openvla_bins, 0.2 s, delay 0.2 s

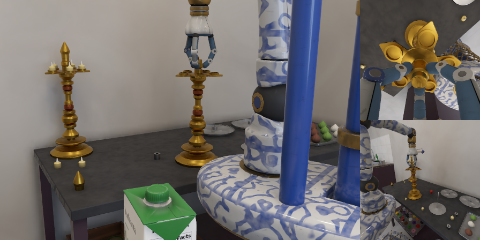R 60 -180 1223, 0 97 23, 67 17 -72, 26, tips 0 -22 147, 17 9 145, -19 10 146. Base. Camera 443, 0 -97 -24

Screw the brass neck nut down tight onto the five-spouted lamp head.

128 128 128 128 61 112 56 128 126 128 129 129 128 127 129 128 128 128 128
